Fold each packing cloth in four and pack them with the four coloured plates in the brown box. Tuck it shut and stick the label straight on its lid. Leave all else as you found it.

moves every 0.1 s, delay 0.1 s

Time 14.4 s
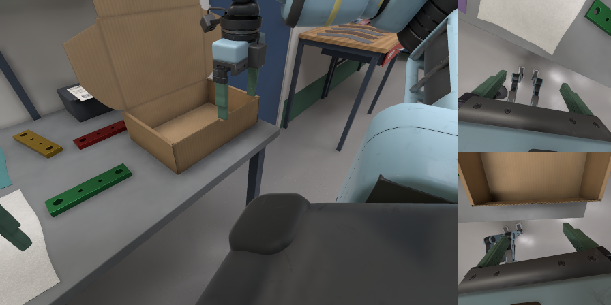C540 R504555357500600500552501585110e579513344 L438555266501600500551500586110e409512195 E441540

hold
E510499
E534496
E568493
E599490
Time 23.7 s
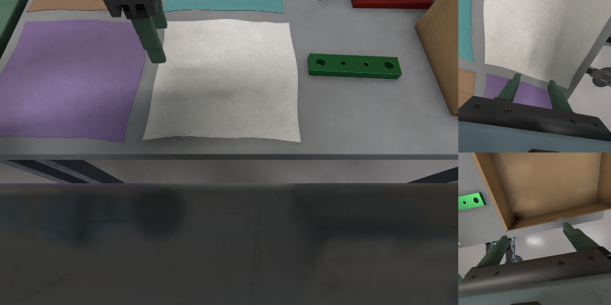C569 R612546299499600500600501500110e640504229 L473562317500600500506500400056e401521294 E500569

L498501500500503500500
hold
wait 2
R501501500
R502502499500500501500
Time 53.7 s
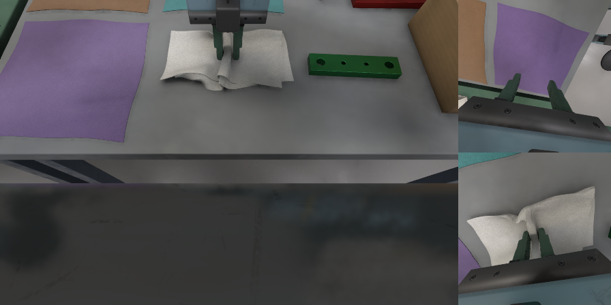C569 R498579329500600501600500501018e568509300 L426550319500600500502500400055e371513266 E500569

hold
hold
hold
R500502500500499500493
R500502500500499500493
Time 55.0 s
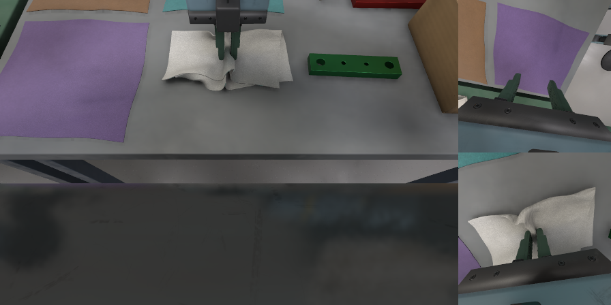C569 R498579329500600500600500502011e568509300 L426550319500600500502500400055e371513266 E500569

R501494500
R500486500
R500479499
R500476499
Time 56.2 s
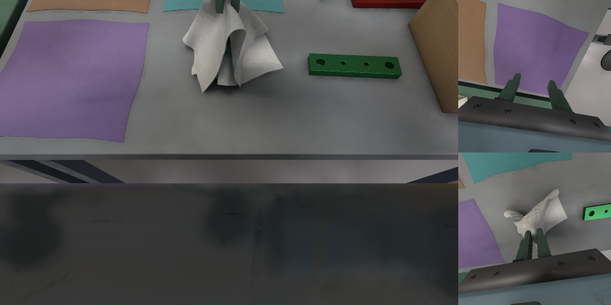C569 R498553327500600500600500502011e569498295 L426550319500600500502500400055e371513266 E500569

R500478495
R500484496e498490495
R500490498
hold
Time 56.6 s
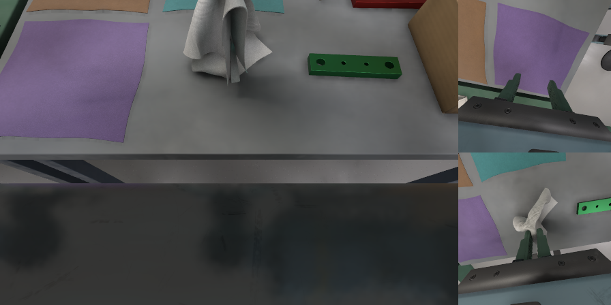C569 R498545325500600500600500502011e569494293 L426550319500600500502500400055e371513266 E500569

R500499500
hold
hold
hold
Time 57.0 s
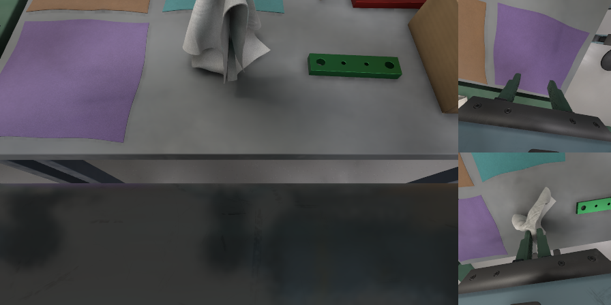C569 R498544325500600500600500502011e568493293 L426550319500600500502500400055e371513266 E500569

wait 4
E500490
E500467
E500442
E500429
E500438
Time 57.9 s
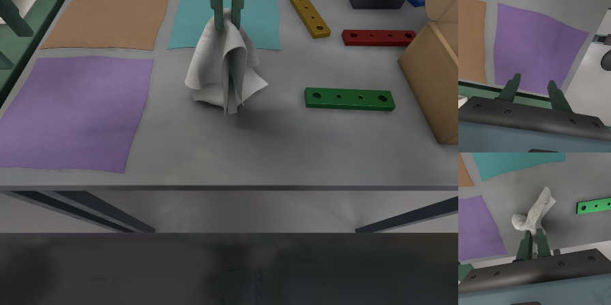C558 R498547321500600500600500502011e569497289 L426553315500600500502500400055e371516263 E500558

hold
hold
hold
hold
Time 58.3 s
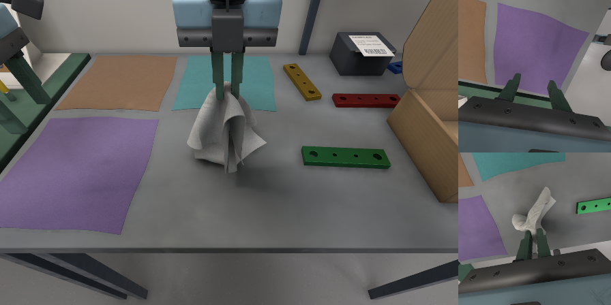C550 R498550319500600500600500502011e569499287 L426556313500600500501500400055e371519261 E500550

hold
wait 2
L508502500501500498497
L517505500501500495500e502498502
L531509500500500490497
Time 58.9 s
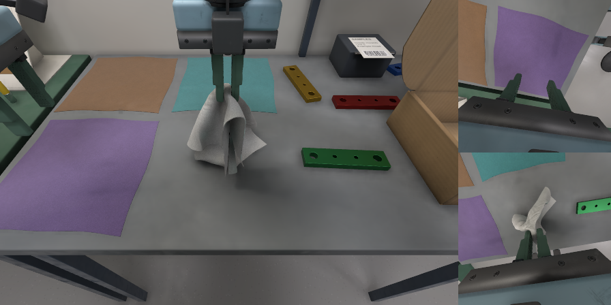C550 R498550319500600500600500502011e569499287 L428557313502600500501500400052e371519262 E500550

L542512501500500486493
L549515501500500485500
L551514501500500484496e507509512
L550514500500500484500e508509512
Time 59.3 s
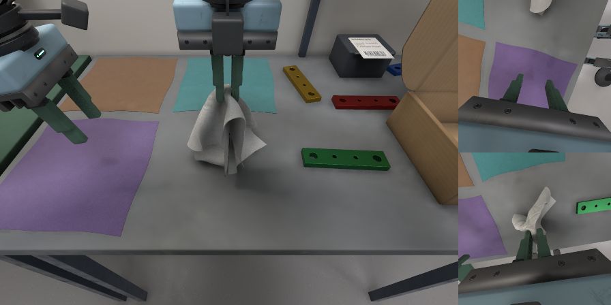C550 R498550319500600500600500502011e569499287 L447562314522598500502500400042e374521266 E500550

L547513500500500485500e509511513
L535509500500500488500e506509509
L522505501501500492500
L510503500
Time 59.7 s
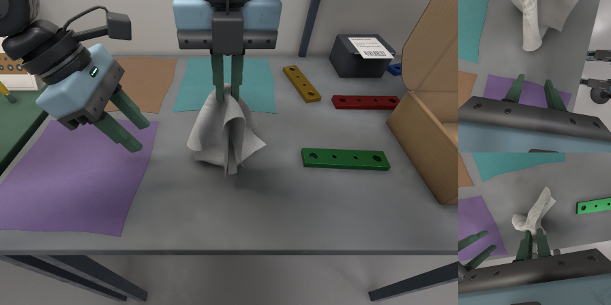C550 R498550319500600500600500502011e569499287 L465567314541591501502500400041e378526271 E500550

L503501500
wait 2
R500500501
R500502504
R500504508
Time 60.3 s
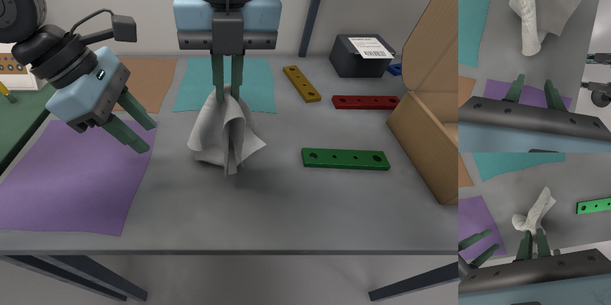C550 R498550319500600500600500502011e569499287 L466567314542591501502500400041e378526272 E500550

R501508515 L500500500
R501511521
R501514524501500499500
R501516524
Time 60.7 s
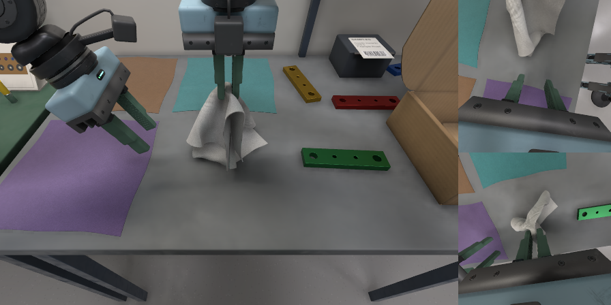C550 R498554327500600499600500502011e565504290 L466567314542591501502500400041e378526272 E500550

R500517523
R500519522
R500521520e490512505
R500523519
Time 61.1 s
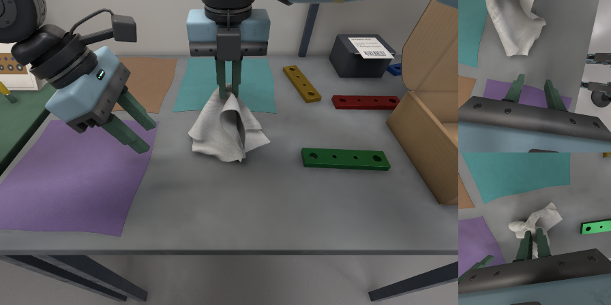C550 R498562337500600500600500502011e561510293 L466567314542591501502500400041e378526272 E500550

R500523517
R500524515
R500525513
R500523511
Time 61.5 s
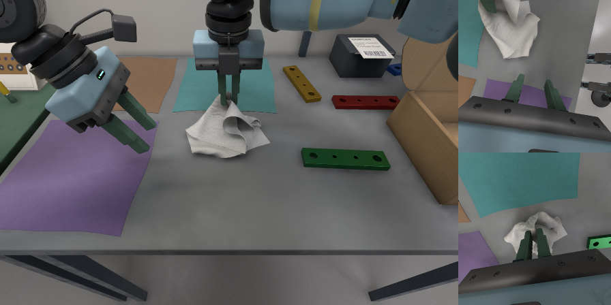C550 R498571343500600500600500502011e558515294 L466567314542591501502500400041e378526272 E500550

R500518508
R500512504
hold
R500501501
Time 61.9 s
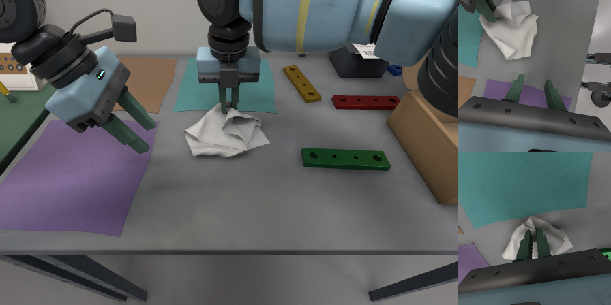C550 R498579347500600500600500502011e556521296 L466567314542591501502500400041e378526272 E500550

hold
hold
hold
R500500500500500500529
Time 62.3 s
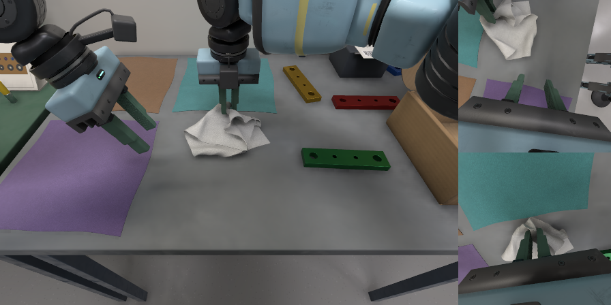C550 R498579347500600500600500502011e556521296 L466567314542591501502500400041e378526272 E500550

hold
hold
hold
hold
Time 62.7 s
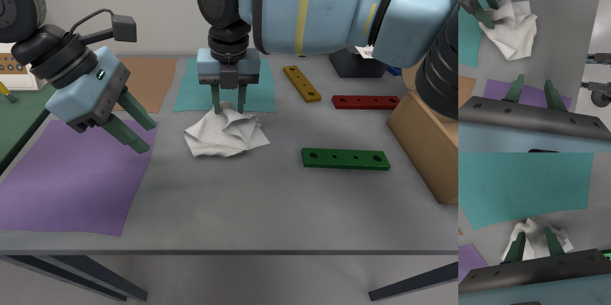C550 R498579347500600500600500501040e556521296 L466567314542591501502500400041e378526272 E500550

hold
R501492500500498500500
R503483500500494500500e501488497
R506473500500489500500
R507469500500486500500
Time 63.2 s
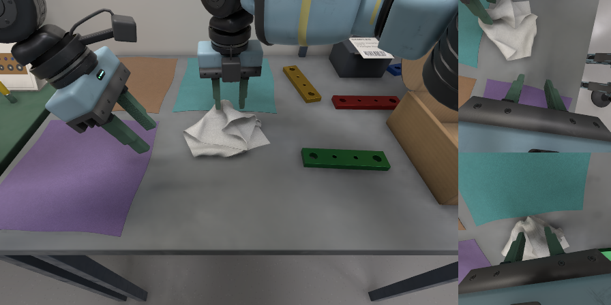C550 R499574347500600500600500508040e556519295 L466568314542591501502500400041e378526272 E500550

R508478500501483501500
R509490499502482502500
R510496498502482502500
R509497496502482503500
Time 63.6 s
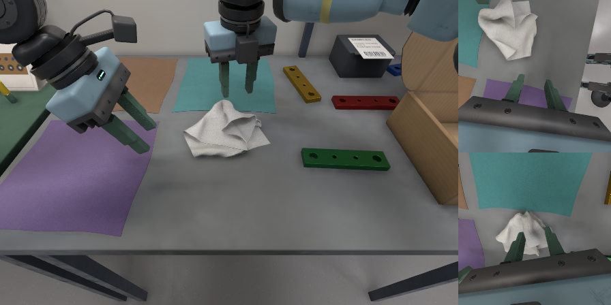C550 R503566347498600502594501533040e561515294 L466568314542591501502500400041e378526272 E500550

R509498495502482503500
R510498495502483503500e520497498
R510498493502483503500
R510497492502482502500
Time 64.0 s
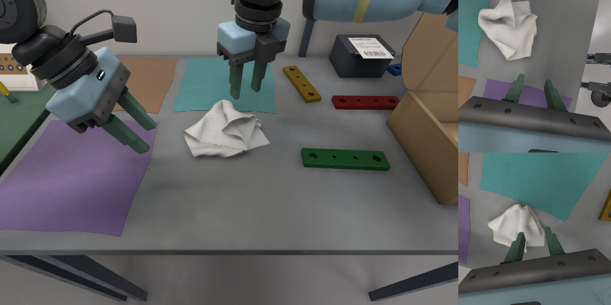C550 R507565345493600504582504557040e570514294 L466568314542591501502500400041e378526272 E500550

R510498491502482502500
R511499490502482503500
R511499489502482503500
R511499488502483503500
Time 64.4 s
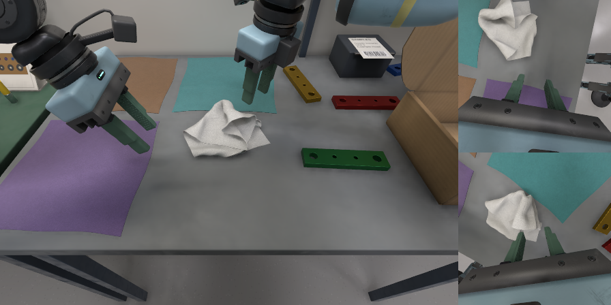C550 R512564341487599505563504577040e580515292 L466568314542591501502500400041e378526272 E500550

R511498487502483503500e522502494
R512499486502482502500e521500493
R512499485502482502500
R512499484501482503500
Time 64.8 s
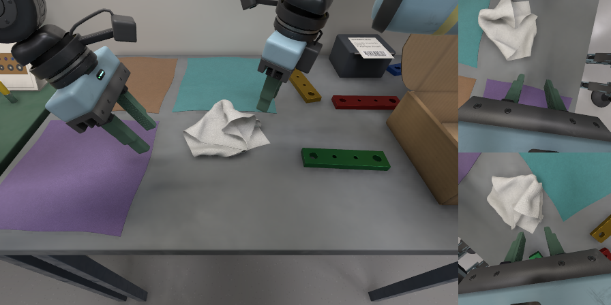C550 R518564334482598504537503593040e592516289 L466568314542591501502500400041e378526272 E500550

R512499483501483503500
R513499482502483503500
R513500481502483503500
R512500482502484502500
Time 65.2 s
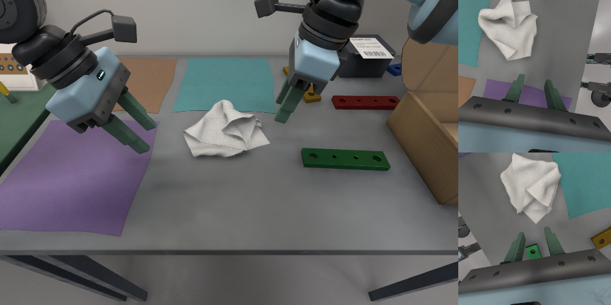C550 R523564326476597502512501599040e602519285 L466568314542591501502500400041e378526272 E500550

R509500486501488502500e512501493
R505500491500492501500
R502500496
hold
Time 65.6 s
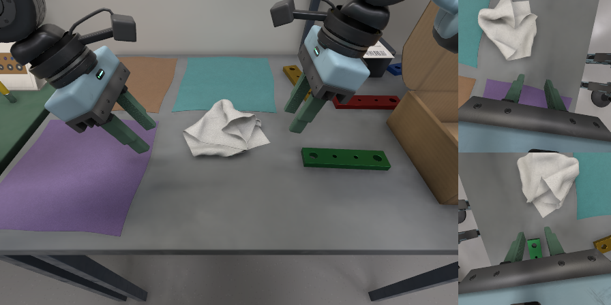C550 R526563322474597500499500600040e606520283 L466567314542591501502500400041e378526272 E500550

R500500500500500500500
hold
R500500501 L501500500500500500497
R498503503500499499500 L505501502500500501500
R494506505500497499497 L510503505500500503495
R490511508500495497500 L517507508500500506500
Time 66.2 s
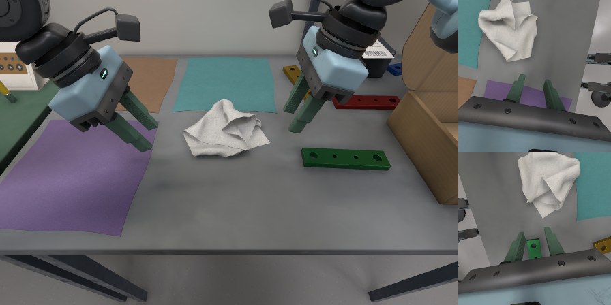C550 R525564323475597499497500600040e606520283 L467568314541591501502500400036e379526272 E500550

R487515511501493496497 L523510510500500509497
R486518512501492496500 L525513510500500511500
R487521510501491495497 L523516509500500511497e537491522
R489522507501491495500 L520518508500500511500
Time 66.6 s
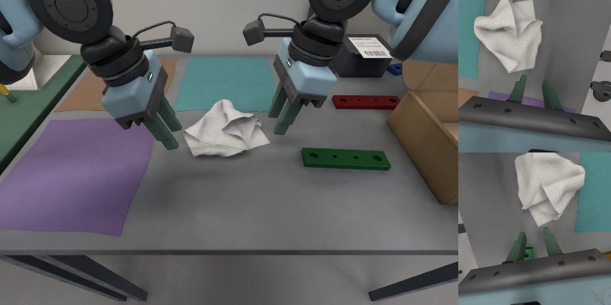C550 R520571327481598497486500599032e598522288 L477572318528596500501500400030e391523282 E500550

R489522504501492496500 L517520506500500511500
R491522503501495497500e488507506 L514522504500500508500
R493521501e493507504 L511522502500500504500
R495517500500499500500e497505502 L507518500
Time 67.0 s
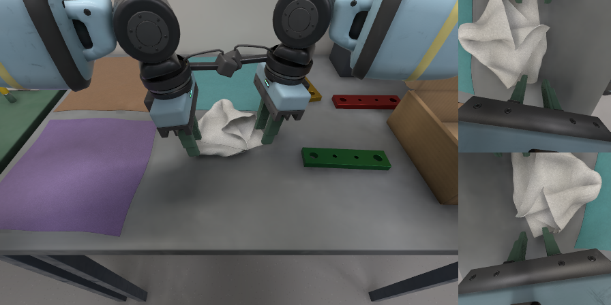C550 R515580329487599497477500597032e590525292 L484581321514599500501500400030e404522289 E500550

R497511499 L505512500
L502506500
R500502500
hold
